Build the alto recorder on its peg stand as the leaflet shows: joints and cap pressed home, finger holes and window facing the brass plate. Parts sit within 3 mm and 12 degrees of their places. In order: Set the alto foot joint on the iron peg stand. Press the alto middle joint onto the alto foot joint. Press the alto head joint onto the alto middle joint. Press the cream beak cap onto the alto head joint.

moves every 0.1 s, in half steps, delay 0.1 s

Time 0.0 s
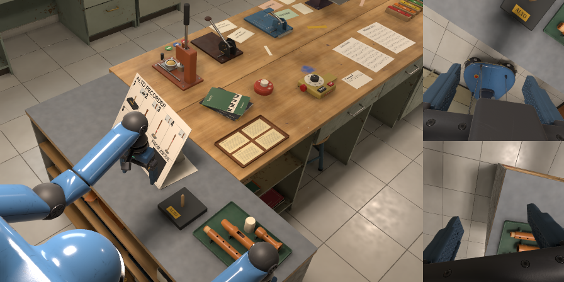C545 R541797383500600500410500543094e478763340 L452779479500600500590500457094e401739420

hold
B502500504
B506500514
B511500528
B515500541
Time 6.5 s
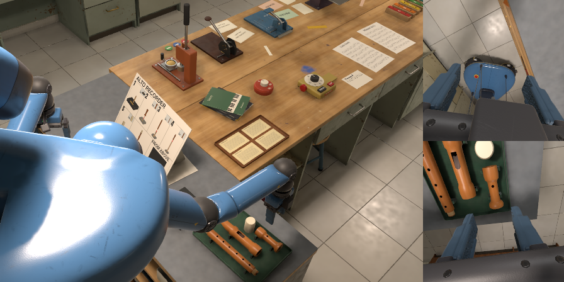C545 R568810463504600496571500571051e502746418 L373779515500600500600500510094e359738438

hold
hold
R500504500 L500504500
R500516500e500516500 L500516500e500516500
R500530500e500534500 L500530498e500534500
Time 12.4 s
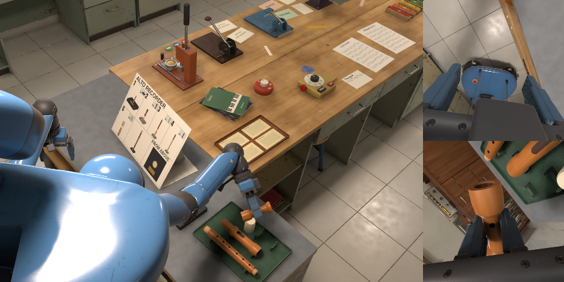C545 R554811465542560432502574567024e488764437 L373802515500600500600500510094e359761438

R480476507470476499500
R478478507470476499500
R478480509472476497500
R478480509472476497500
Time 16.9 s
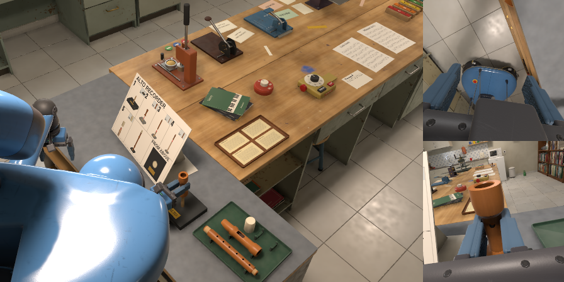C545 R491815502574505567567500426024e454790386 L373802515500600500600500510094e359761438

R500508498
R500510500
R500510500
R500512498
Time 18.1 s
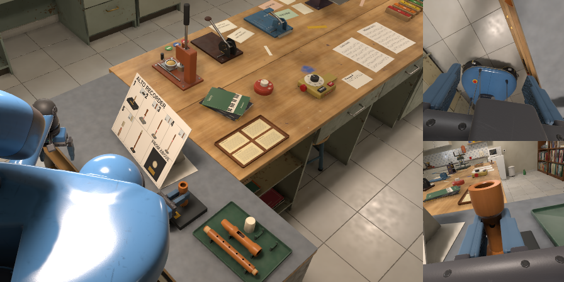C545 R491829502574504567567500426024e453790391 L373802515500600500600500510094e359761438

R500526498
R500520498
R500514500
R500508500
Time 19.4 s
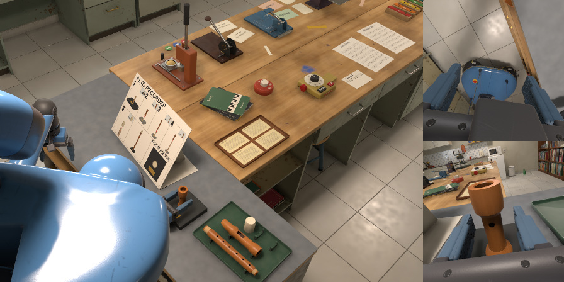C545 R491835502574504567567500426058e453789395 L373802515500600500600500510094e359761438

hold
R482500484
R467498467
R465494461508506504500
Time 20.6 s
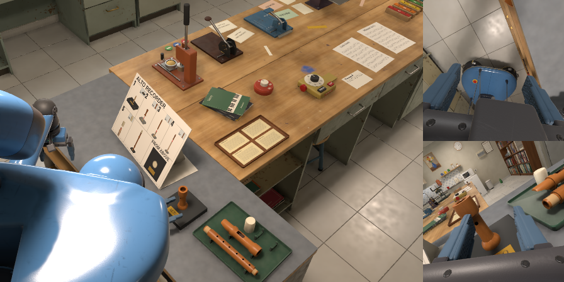C545 R484831486590499543540535415058e451789395 L373802515500600500600500510094e359761438

R509490474526524509500
R511490474526526509500
R513490474526526509500
R513490474526526507500
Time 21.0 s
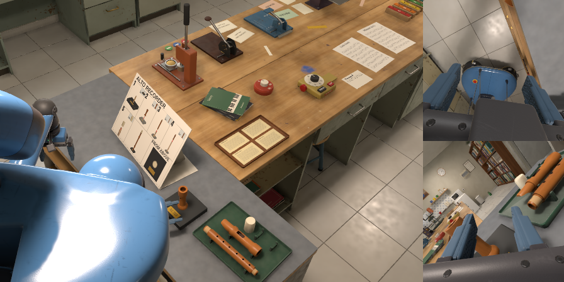C545 R486828480597499525521554419052e449789399 L373802515500600500600500510094e359761438

R513490472526526507500
R517490472526526507500
R519490474526526507500
R521492475526526505500
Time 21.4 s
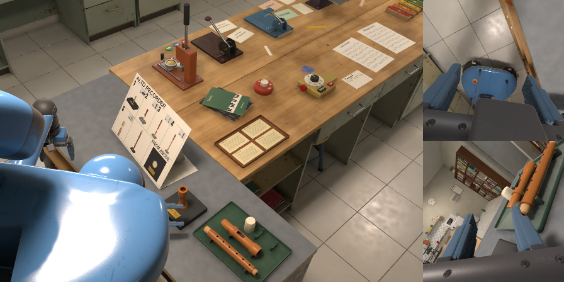C545 R490826474600501505503570429052e449788402 L373802515500600500600500510094e359761438

R521494475526526505500
R525494475526526507500
R527494475526526507500
R529496473526526505500
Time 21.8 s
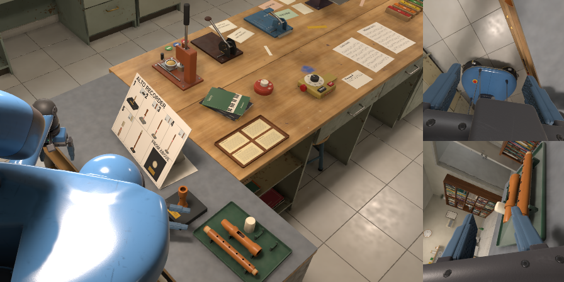C545 R495825468599507486487583446052e450787405 L373802515500600500600500510094e359761438

R529496475526526505500
R531498475524528505500
R531498475524528505500
R533498475526526507500
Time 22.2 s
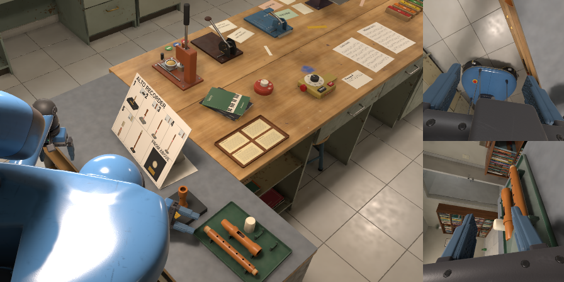C545 R502824462593514468474591467052e452787407 L373802515500600500600500510094e359761438

R533498477526526507500
R533500475524526505500
R533500475526526505500
R535502477526526505500
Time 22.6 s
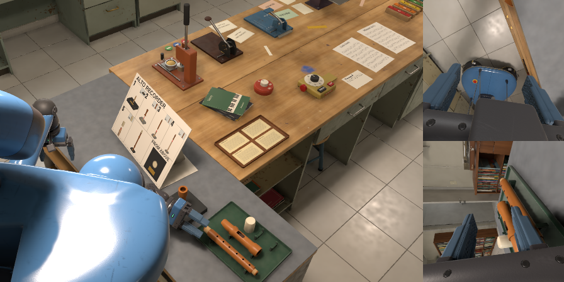C545 R509824457585526454466594491052e455787408 L373802515500600500600500510094e359761438

R533502479526526505500
R531500479526524505500
R531500481526524507500
R529502481526526507500
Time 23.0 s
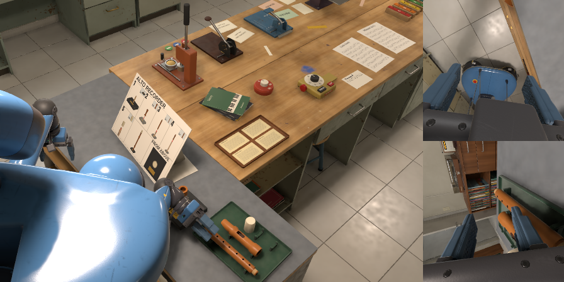C545 R516825452573540445463591518052e458787407 L373802515500600500600500510094e359761438

R528502483526526505500
R526502485526524505500
R526502485526524505500
R524502487526526507500
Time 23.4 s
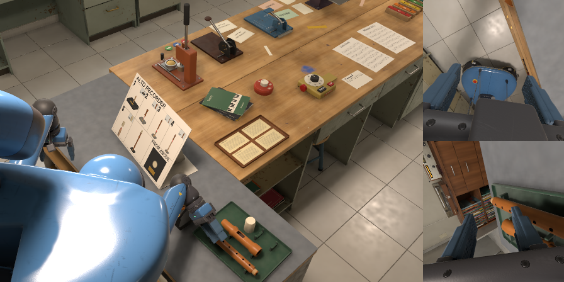C545 R523826448560555441466584543052e462786407 L373802515500600500600500510094e359761438

R522502489526526507500
R522502489526524505500
R520502491528524505500
R520502493528524505500
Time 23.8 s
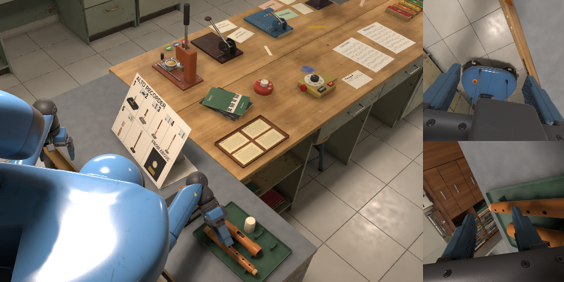C545 R528826446546569444473571565052e465786407 L373802515500600500600500510094e359761438

R518502492526524507500
R518502494526526507500
R516502496526526505500
R514502496526524505500
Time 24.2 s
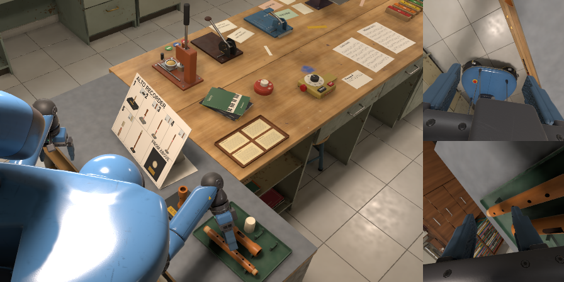C545 R532827444532582452485555582052e469786407 L373802515500600500600500510094e359761438

R514502498526524507500
R512502498526526507500
R510504498524528507500
R510504498524528507500
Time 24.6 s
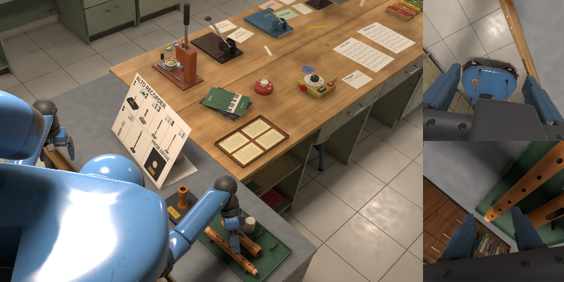C545 R535827444519591464500537593052e472785405 L373802515500600500600500510094e359761438

R508504500524526509500
R506504500522526509500
R506504500522528509500
R504504502522530511500
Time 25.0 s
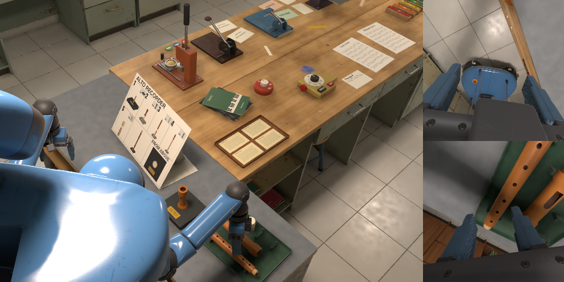C545 R537829444507597478519521596052e475785403 L373802515500600500600500510094e359761438

R502504502522530511500
R502502502520528511500
R502502502518528512500
R502502504518528512500
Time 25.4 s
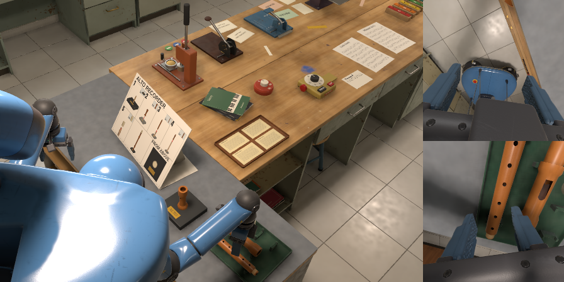C545 R537829445495600493539508592052e477785401 L373802515500600500600500510094e359761438

R502502504518530512500
R500502504518528514500
R498502504518528514500
R498502502514524512500
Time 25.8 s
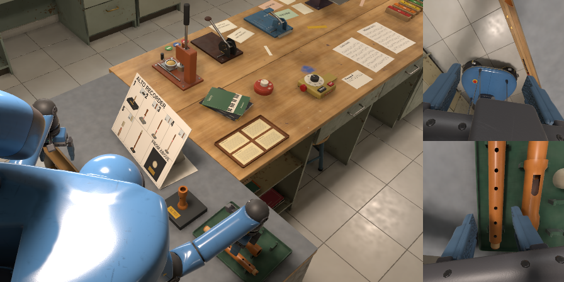C545 R537830446485598509558501581052e479785399 L373802515500600500600500510094e359761438

R500504502512520510500
R498508504510516510500
R498510502506512508500
R498506502504506504500
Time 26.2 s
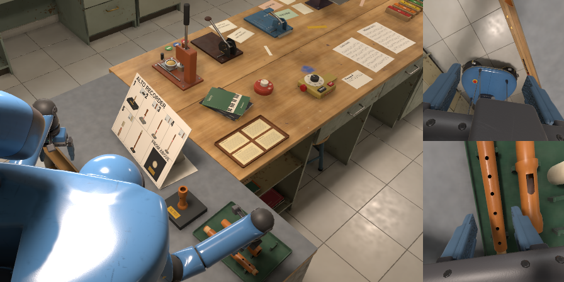C545 R537831446479596520569500572052e479785397 L373802515500600500600500510094e359761438

R500502500
hold
hold
R498524502498500498500
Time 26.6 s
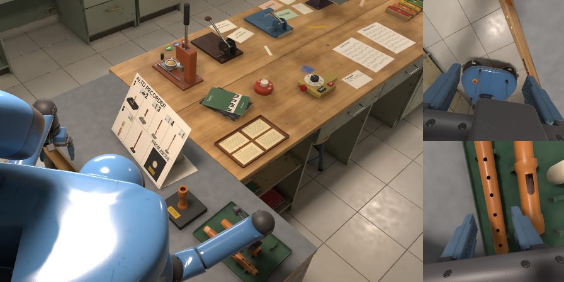C545 R537832446478595521571500571052e480785397 L373802515500600500600500510094e359761438

R496550504
R494562504
R496560506
R496548504
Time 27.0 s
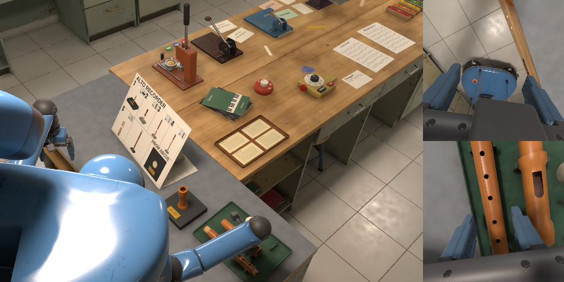C545 R536843447479596520571501571052e479786397 L373802515500600500600500510094e359761438

R496534502
R498518500
hold
R500498500
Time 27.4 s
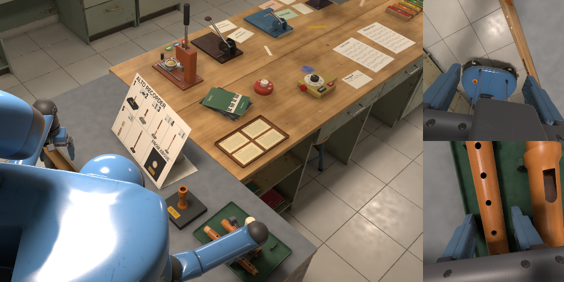C545 R536849448479596520571500571052e478786397 L373802515500600500600500510094e359761438

R500498500500502500460
R500500500500500500460
R500500500500500500460
hold
R500498500
R500498500500500500460
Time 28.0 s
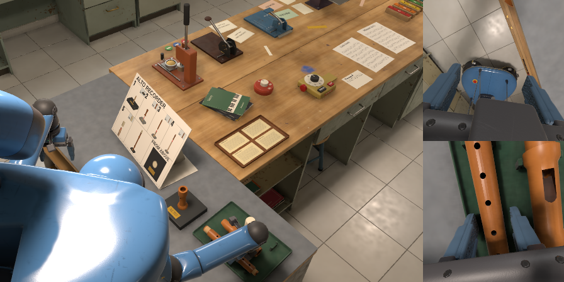C545 R536849448479596520571500570040e478786397 L373802515500600500600500510094e359761438

hold
hold
hold
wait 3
R500476500
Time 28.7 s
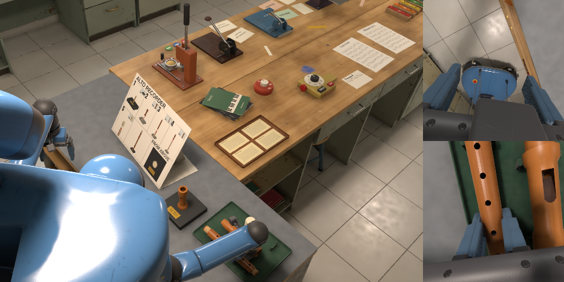C545 R536849448479596520571500570027e478786397 L373802515500600500600500510094e359761438

R500454500500498498500
R500450498496490496500
R502456498490484492500
R504466500484478488500
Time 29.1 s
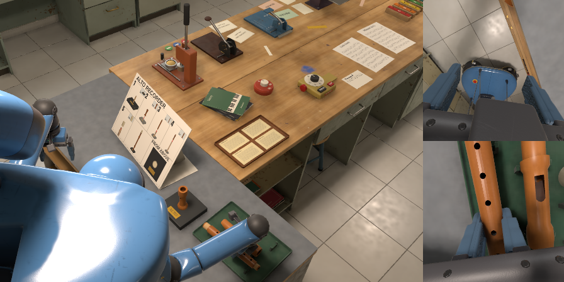C545 R536841448481597517567500574027e478786397 L373802515500600500600500510094e359761438

R504478502482474486500
R504484500480472485500
R506484500480472487500
R506484500480472487500
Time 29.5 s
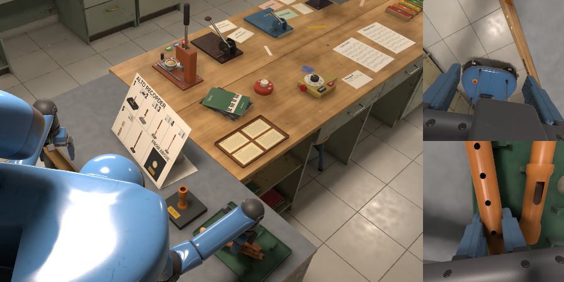C545 R537836448490600500551505586027e478785400 L373802515500600500600500510094e359761438

R506486500478472485500
R504486500478474487500
R504484502478474487500
R506482502478474487500
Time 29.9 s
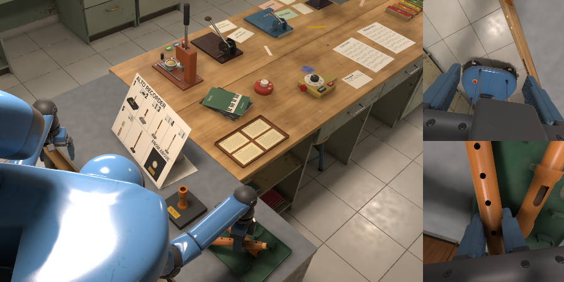C545 R538833448502599483534515593027e478784404 L373802515500600500600500510094e359761438

R506482502476474489500
R506482504476474489500
R504482504476474489500
R502480502474476491500
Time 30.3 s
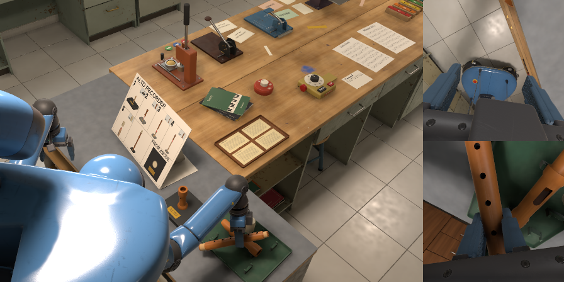C545 R539829449515593468516530594027e477783409 L373802515500600500600500510094e359761438

R502480504474476491500
R502480504472476491500
R502480504472478491500
R502480506472478491500
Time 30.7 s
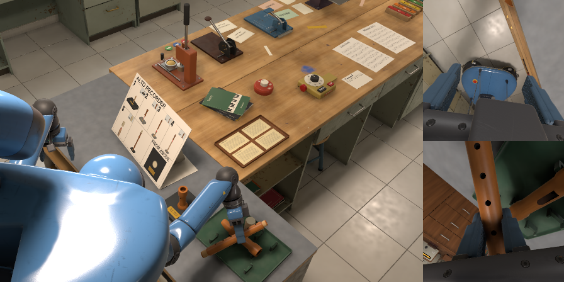C545 R540824450529583453501549587027e476782413 L373802515500600500600500510094e359761438

R500480508472478491500
R498478508470480493500
R498478508470480493500
R496478508470478493500
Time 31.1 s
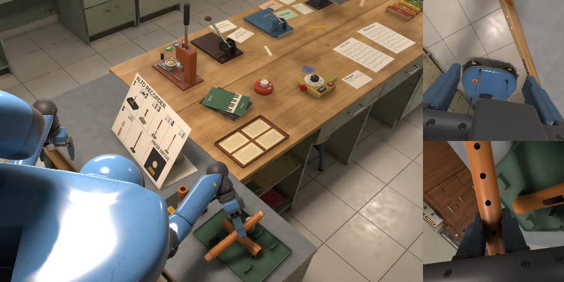C545 R540820452542569441492567574027e475781417 L373802515500600500600500510094e359761438

R496476510470480493500
R496476512470480493500
R494476514470480493500
R492476514470480491500
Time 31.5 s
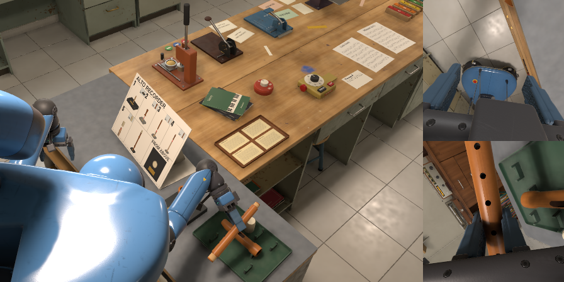C545 R539815454555552435485583554027e472780420 L373802515500600500600500510094e359761438

R490474516472480491500
R488474518470480493500
R485472520470480493500
R483472522470478491500
